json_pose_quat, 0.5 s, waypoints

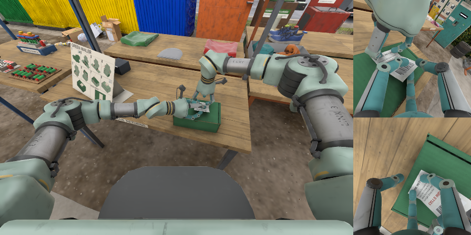R 630 -148 899, 19 -6 -98, -93 29 -20, 40, tips 0 -29 146, 22 15 146, -24 16 146. L 534 -118 931, 29 -91 -30, -44 -40 80, 21, tips 0 17 147, 15 -8 147, -16 -15 148. Base. Head 0 50. Camera 104 -1 1378, 64 0 -77, 0 -100 0
{"right": {"position": [0.630, -0.148, 0.899], "rotation": [0.059, -0.589, 0.802, -0.084], "gripper": 0.040, "thumb": [0.000, -0.029, 0.146], "index": [0.022, 0.015, 0.146], "middle": [-0.024, 0.016, 0.146]}, "left": {"position": [0.534, -0.118, 0.931], "rotation": [0.536, 0.799, -0.107, 0.252], "gripper": 0.021, "thumb": [0.000, 0.017, 0.147], "index": [0.015, -0.008, 0.147], "middle": [-0.016, -0.015, 0.148]}, "base": [0.000, 0.000, 0.000], "head": [0.001, 0.872]}

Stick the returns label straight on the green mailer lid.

{"right": {"position": [0.629, -0.147, 0.894], "rotation": [0.060, -0.589, 0.801, -0.085], "gripper": 0.045, "index": [0.027, 0.016, 0.147], "middle": [-0.027, 0.016, 0.147]}, "left": {"position": [0.447, -0.071, 0.965], "rotation": [0.538, 0.791, -0.115, 0.267], "gripper": 0.017, "thumb": [0.000, 0.016, 0.146], "middle": [-0.014, -0.006, 0.146]}}
